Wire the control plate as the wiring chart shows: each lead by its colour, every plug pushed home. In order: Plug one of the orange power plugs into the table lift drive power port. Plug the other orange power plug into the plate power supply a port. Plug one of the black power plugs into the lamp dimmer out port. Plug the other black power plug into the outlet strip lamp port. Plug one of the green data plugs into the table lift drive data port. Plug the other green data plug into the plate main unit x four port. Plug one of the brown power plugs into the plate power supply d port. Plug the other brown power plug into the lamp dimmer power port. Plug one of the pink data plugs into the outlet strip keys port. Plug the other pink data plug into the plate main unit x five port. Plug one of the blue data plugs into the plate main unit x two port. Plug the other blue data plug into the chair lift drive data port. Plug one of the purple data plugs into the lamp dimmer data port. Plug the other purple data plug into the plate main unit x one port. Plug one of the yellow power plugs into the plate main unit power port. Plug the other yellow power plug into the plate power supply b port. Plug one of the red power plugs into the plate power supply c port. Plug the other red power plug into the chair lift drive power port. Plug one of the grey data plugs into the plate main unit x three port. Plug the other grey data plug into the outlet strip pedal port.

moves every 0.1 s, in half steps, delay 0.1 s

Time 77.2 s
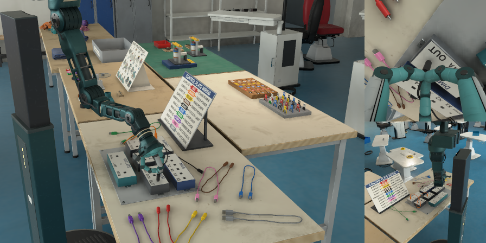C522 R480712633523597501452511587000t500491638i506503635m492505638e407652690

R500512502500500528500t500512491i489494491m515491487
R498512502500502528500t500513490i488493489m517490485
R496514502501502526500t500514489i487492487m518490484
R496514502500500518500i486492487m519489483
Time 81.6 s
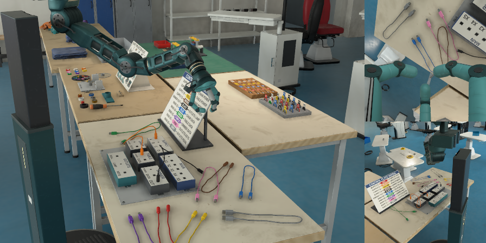C522 R531648637527596490468519593031t500477636i521512637m479512637e451615683

hold
hold
R500502500
R500510500e500508500
R500522500e500520500
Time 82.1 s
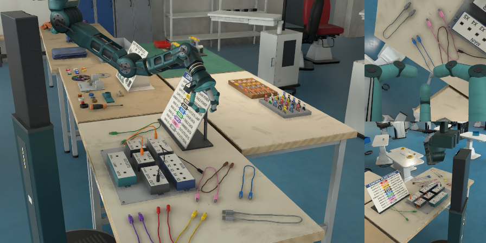C522 R531648637528596490468519593031t500477636i521512637m479512637e451615683

R500532500e500532500
R500540500e500540500
R500550500e500544500
R500550500e498544500
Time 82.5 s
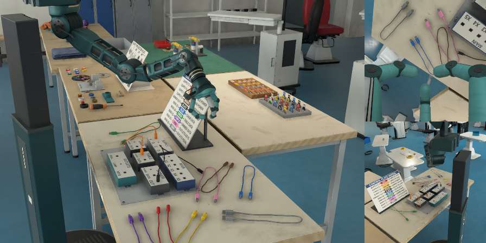C522 R531656637528596490468519593031t500477636i521512637m479512637e451621683

R498544500e500542500
R498540500e500540500
R500538500e500538500
R500538500e502538500
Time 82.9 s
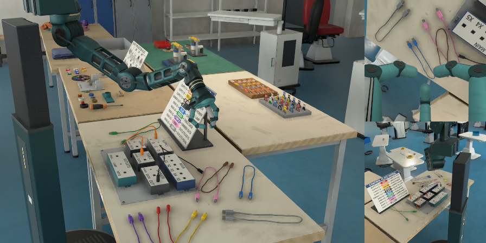C522 R531666637527596490468519593031t500477636i521512637m479512637e451630683

R500540500e500540500
R500540500e500540500
R500538500e500540500
R500540500e500540500
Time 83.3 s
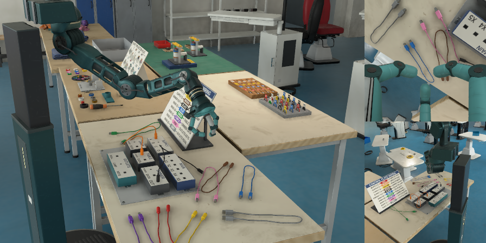C522 R531674637527596490468519593031t500477636i521512637m479512637e451638683

R500540502e500540500
R498538502e500540500
R500536500e500538500
R500538500e500538500
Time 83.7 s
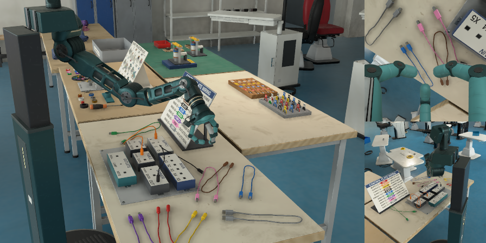C522 R531682637527596490468519593031t500477636i521512637m479512637e451647683

R500540500e500538500
R500536500e500538500
R500536500e502538500
R500538500e500540500
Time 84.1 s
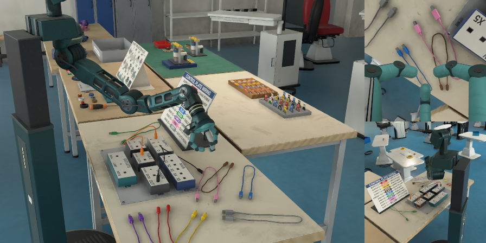C522 R531690637527596490468519593031t500477636i521512637m479512637e451655683

R498540500e500540500
R498538500e500538500
R500532500e502536500
R500522500e504532499
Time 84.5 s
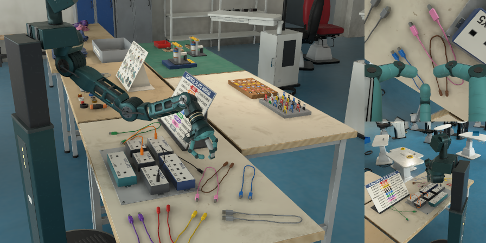C522 R531698637527596490468519593031t500477636i521512637m479512637e451663683

R500510500e502518500
hold
hold
hold
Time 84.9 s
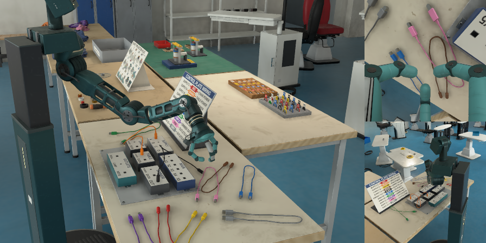C522 R531700637527596490468519593031t500477636i521512637m479512637e451667683

hold
R501514522503504506500
R502526544505508509500
R500536564508510513500
R500544577508512515500
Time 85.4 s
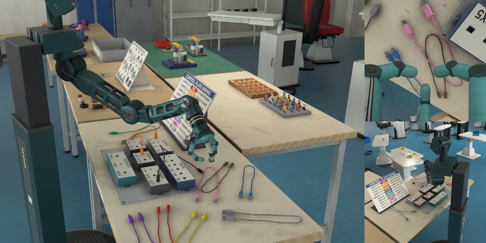C522 R531703641524597491470516594031t500477636i521512637m479512637e452667685

R495552589508514519500
R490556594508516519500
R483558587508516519500
R479558573508514517500
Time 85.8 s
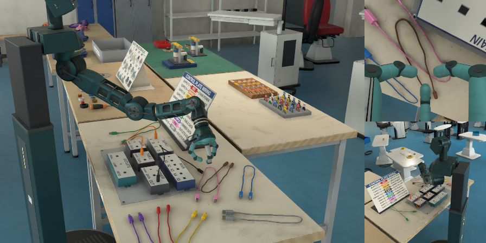C522 R529713659511599496478507597031t500477636i521512637m479512637e455666694

R476552551508512513500
R476544531505508511500
R482526514
R493508505500502502500
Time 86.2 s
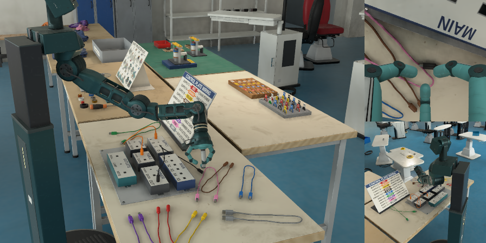C522 R524724670501600500486500599031t500477636i521512637m479512637e456666699

hold
hold
R499516504500504500500
R497532506500510500500
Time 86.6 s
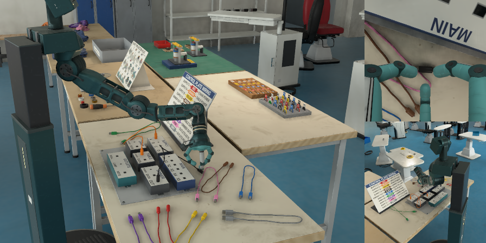C522 R523725671500600500487500599031t500477636i521512637m479512637e456667700

R497534504
R498524502500504500500
R500520502
R500516500t500504501i497498500m503498500
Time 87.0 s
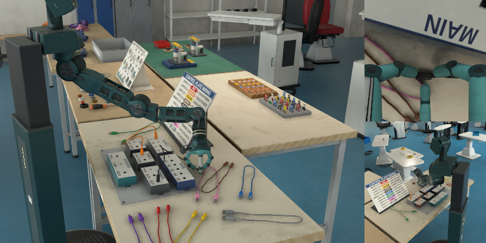C522 R523731672500600500492500600031t500477636i521512637m479512637e457665700

R500510500t500506501i495497500m505497500
Rt500506500
Rt500504500i495497500m505497500
Rt500504500i495497500m505497500
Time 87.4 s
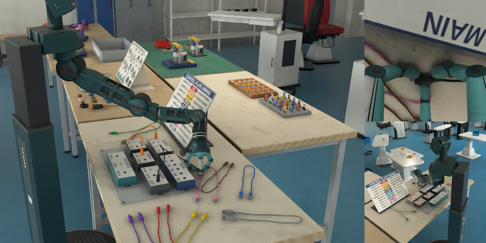C522 R523734672500600500492500600022t500482637i517510637m483510637e458664700

Rt500499500i495497500m501500500
Rt500500499i498499499m502499499
Rt500503497i495497496m506496496
Rt500507496i492495493m510494494
